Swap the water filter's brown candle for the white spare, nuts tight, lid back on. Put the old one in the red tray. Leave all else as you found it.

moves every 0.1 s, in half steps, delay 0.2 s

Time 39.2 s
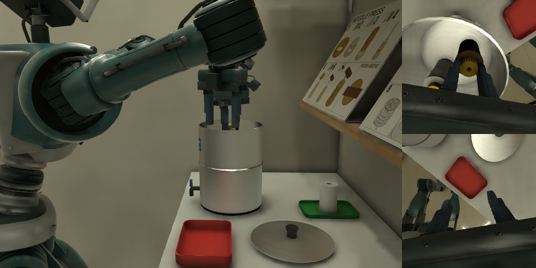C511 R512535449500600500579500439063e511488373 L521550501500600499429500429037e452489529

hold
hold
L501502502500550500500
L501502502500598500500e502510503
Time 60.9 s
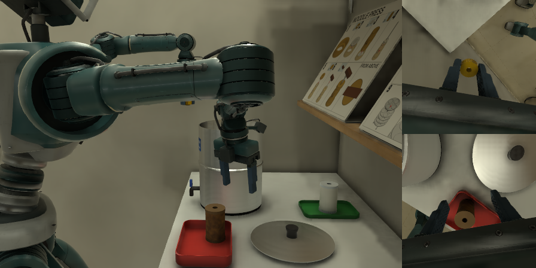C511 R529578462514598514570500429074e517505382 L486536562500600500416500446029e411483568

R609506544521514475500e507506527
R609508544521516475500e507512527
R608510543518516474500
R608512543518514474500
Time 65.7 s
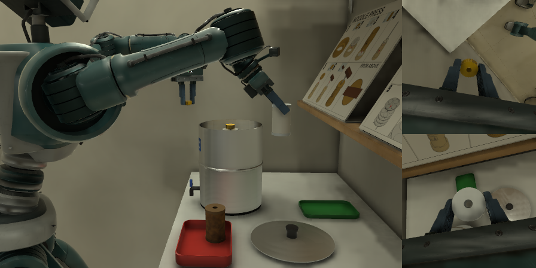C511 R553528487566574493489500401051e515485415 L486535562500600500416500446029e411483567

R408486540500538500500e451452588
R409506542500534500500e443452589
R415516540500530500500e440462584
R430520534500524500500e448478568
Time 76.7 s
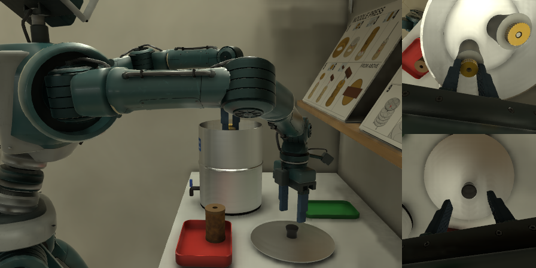C511 R555593449500600500537500407062e519509389 L521550501500600500592500539029e453498532

L501504502501616502500
L500504500500616500500e501504502
L500504500500616503500
L500504500501616502500
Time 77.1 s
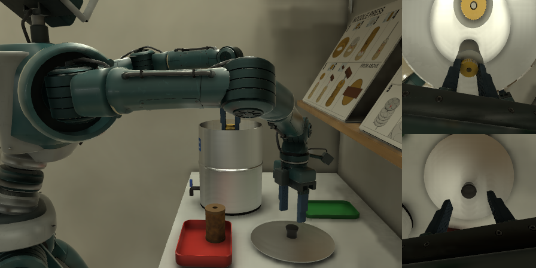C511 R555593449500600500537500407062e519509389 L521550501501600500594500467029e453499532

L501504502500616500500e500504503
L501504502501614502500
L501504502501614502510
L500504500500586500508
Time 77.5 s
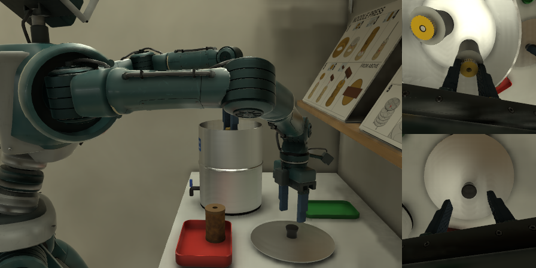C511 R555593449500600500537500407062e519509389 L521550501501600500528500404029e453500533

L502502499500542500500
hold
hold
hold
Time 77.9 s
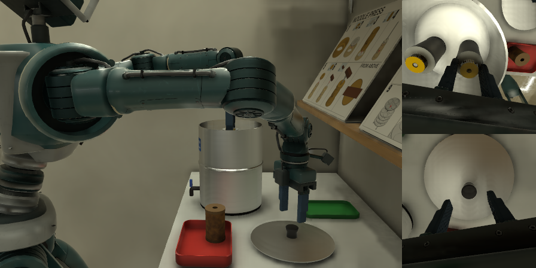C511 R555593449500600500537500407062e519509389 L521551501501600500479500402037e453501533

L498498501500450500500e500492500
L498496501500402500500
L501496502500382500500
L501500502500380500500e500492497
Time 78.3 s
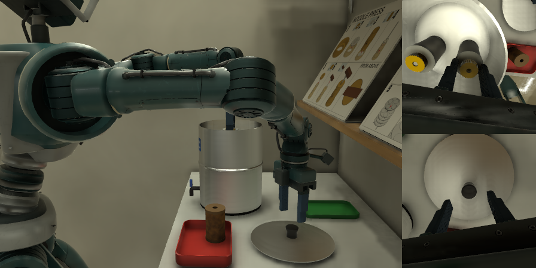C511 R555593449500600500537500407062e520509389 L521550501500600500503500400037e453500533

L500502500500380500500
L500500500500380500500
L499500498500380500500e499494498
L500500500502380499500
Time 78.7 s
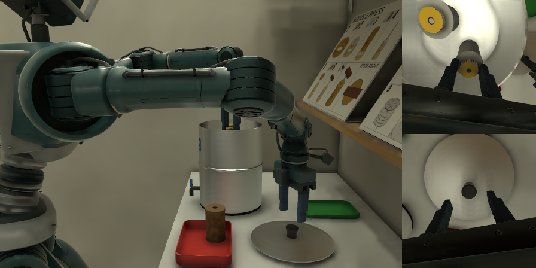C511 R555593449500600500537500407062e520509389 L521550501500600500579500439037e453499532

L500500500502380499500
L500500500500380500500e499494498
L500500500500380500500
L500500500500380500500e499492498
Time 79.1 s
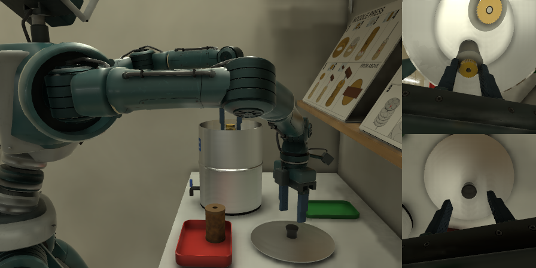C511 R555593449500600500537500407062e520509389 L521550501500600500597500522037e453498532

L500500500500380500500
L500500500500380500500e499492498
L500500500500380500500
L500500500502380499500e496486498
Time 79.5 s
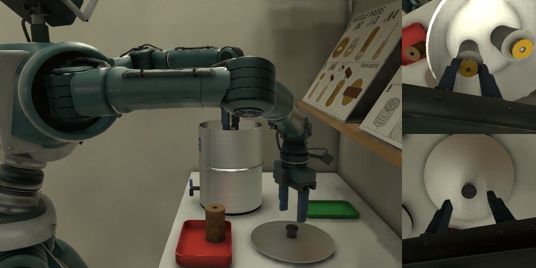C511 R555593449500600500537500407062e520509389 L521550501500600500554500584037e453497532

L500500500502382499500
L500500500500382500500
L500500500500380500500
L498500501500380500500e497488500
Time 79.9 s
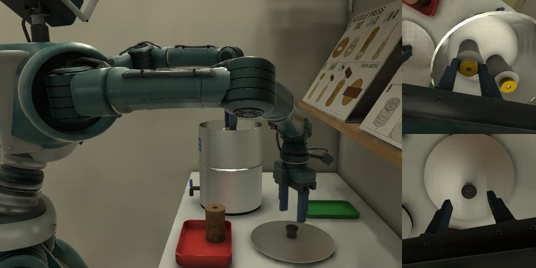C511 R555593449500600500537500407062e520509389 L521550501500600500459500591037e452495531

L500500500502380499500
L500500500502380499500
L500500500500380500500e496486495
L500500500499380498500
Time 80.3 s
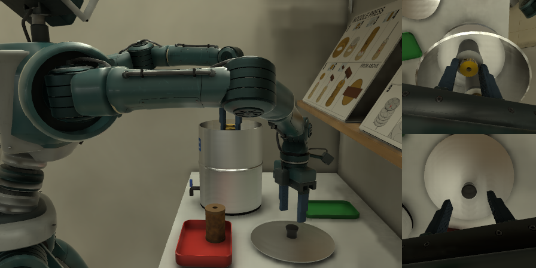C511 R555593449500600500537500407062e520509389 L521550501500600500407500536037e452493531

L500500500502380499500
L498500501500388500480
L500500500500430500500e498490497
L500500500500474500500
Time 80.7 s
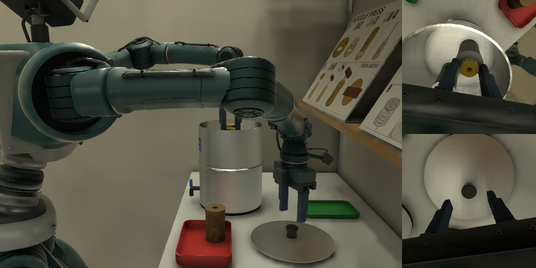C511 R555593449500600500537500407062e520509389 L521550501500600500419500442035e452490530

hold
L501500502500508500500
L501500502500550500500
L503500500500594500500
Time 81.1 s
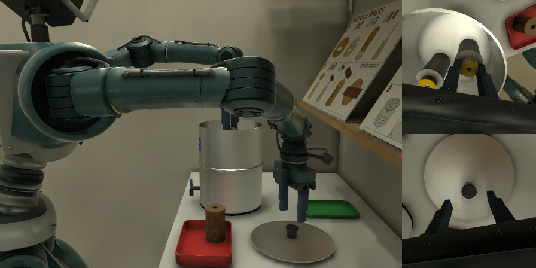C511 R555593449500600500537500407062e520509389 L521550501500600499433499426028e452490530

L503500500500616500500e500510503
L500500500500620500500
L500500500500620500500
L500500500498620501500e501510504
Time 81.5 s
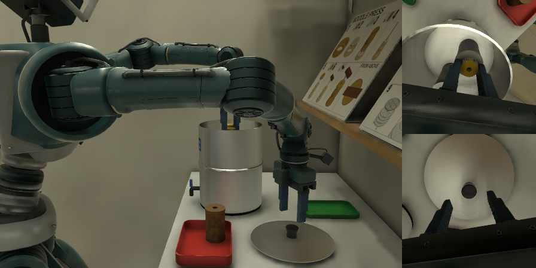C511 R555593449500600500537500407062e519509389 L521550501500600500401500485028e452492530

L500500500498620501500
L500500500498620501500e501506502
L500500500498620501500
L498500501500620500500
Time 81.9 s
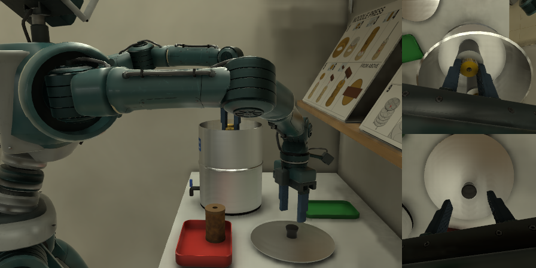C511 R555593449500600500537500407062e520509389 L521550501500600500426500567028e452494531

L498500501500620500500e501506502
L498500501501620502500
L498500501501620502500
L498500501501620502500e501508502
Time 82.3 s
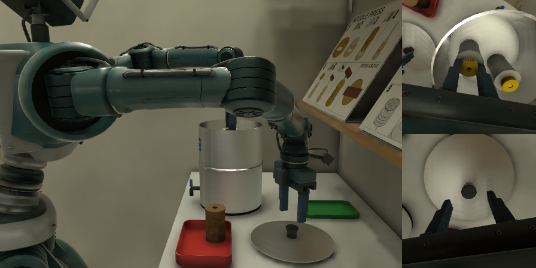C511 R555593449500600500537500407062e520509389 L521550501500600500494500600028e452495532

L498500501501620502500
L500500503501620502500e500504500
L500500503500620500500
L500500503500620500500
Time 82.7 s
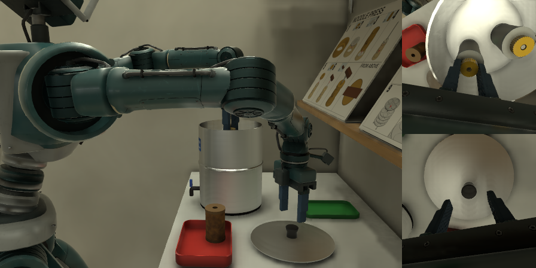C511 R555593449500600500537500407062e519509389 L521550501500600500573500568028e453498532

L500500503501620502500e500502500
L501500504501620502500
L502500503501620502500
L502500503500618500500e500502500
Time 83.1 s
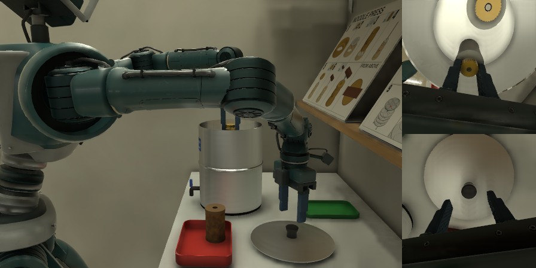C511 R555593449500600500537500407062e519509389 L521550501500600500599500486028e453499533

L502500503500618500500
L502500503500620500500
L502500503500620500500e500502500
L503500500500612500510
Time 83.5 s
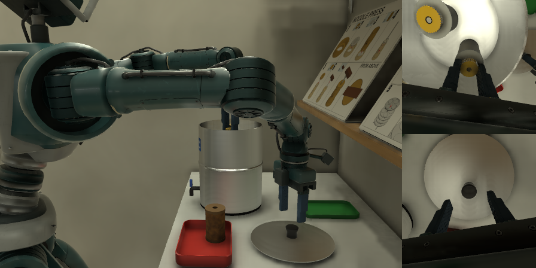C511 R555593449500600500537500407062e519509389 L521551501500600500542500409028e453500533

L503500500500570500509
L503500500500526500500
hold
hold
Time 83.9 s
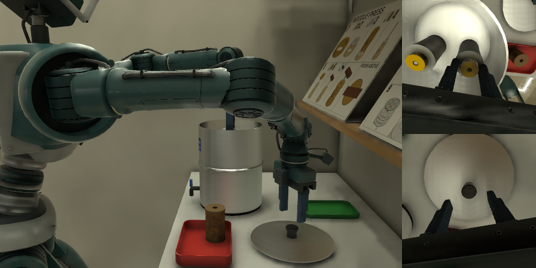C511 R555593449500600500537500407062e519510389 L521551501500600500481500402037e453501533

L499500498
hold
hold
hold
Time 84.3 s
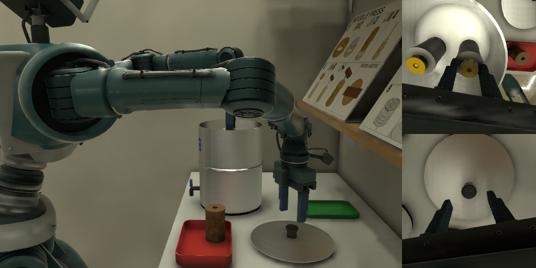C511 R555593449500600500537500407062e519510389 L521551501500600500479500402037e453501533

L500498500500450500500
L500498500500402500500e500496500
L500500500500382500500
L500500500502380499500e499490498
L500500500502380499500
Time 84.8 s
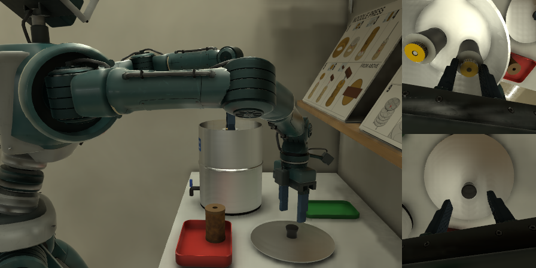C511 R555593449500600500537500407062e520509389 L521550501500600500524500403037e453500533

L500500500500380500500
L500500500500380500500e499494498
L500500500500380500500
L500500500500380500500
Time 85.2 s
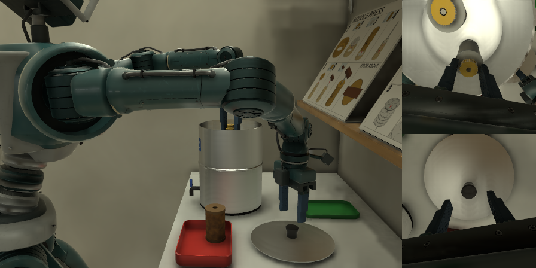C511 R555593449500600500537500407062e519509389 L521550501500600500591500458037e453499532

L500502500500380500500e499494498
L500500500502380499500
L500500500502380499500
L500500500500380500500e498488497
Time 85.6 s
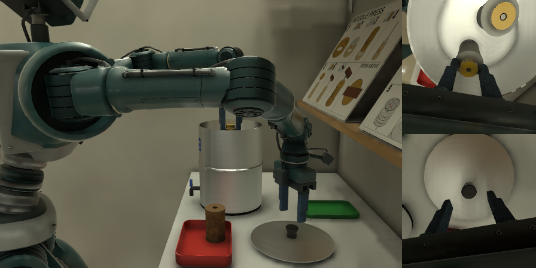C511 R555593449500600500537500407062e520509389 L521550501500600500590500543037e453498532

L500500500500380500500
L500498500500380500500
L500500500499382498500
L498500501499380498500e498488501
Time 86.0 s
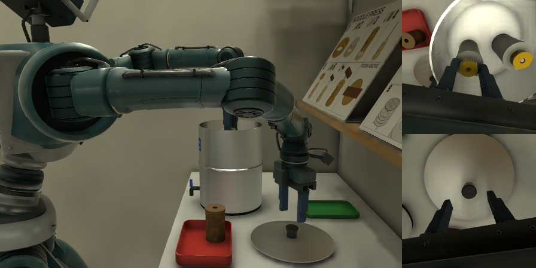C511 R555593449500600500537500407062e520509389 L521550501500600500523500597037e453496531

L498500501500380500500
L500500500500380500500
L502500499500380500500e499490496
L500500500500380500500
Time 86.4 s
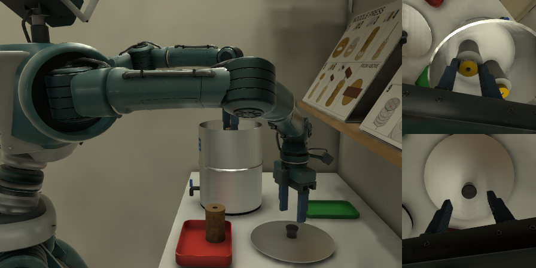C511 R555593449500600500537500407062e519509389 L521550501500600500440500580037e452494531

L500500500502380499500
L498502501500380500500e499490498
L500500500500380500500
L500498500500380500500
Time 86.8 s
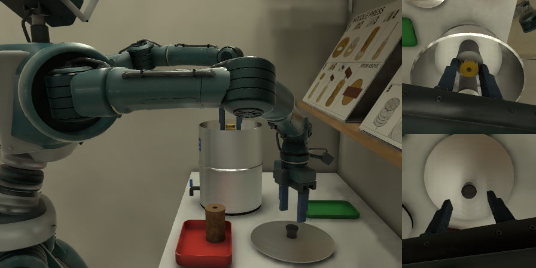C511 R555593449500600500537500407062e519509389 L521550501500600500400500503037e452492531

L500500500502388499480e498486494
L500500500500430500500
L500500500500474500500
hold
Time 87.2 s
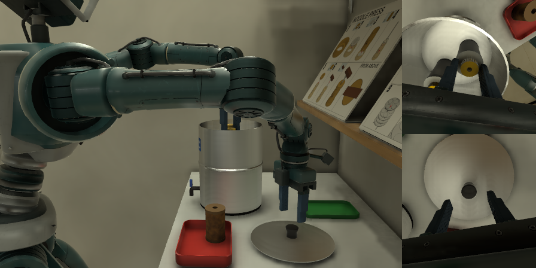C511 R555593449500600500537500407062e519509389 L521550501500600500425500434032e452490530

L501500502500508500500
L501500502500550500500
L502500499500594500500
L502500499500616500500e502510503
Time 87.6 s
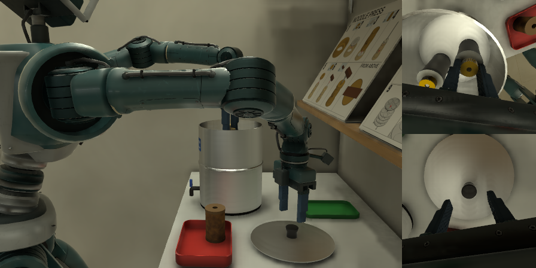C511 R555593449500600500537500407062e519509389 L521550501500600500431500427028e452490530

L502500499498620501500
L500500500498620501500e502510503
L500500500498620501500
L500500500498620501500e501508502
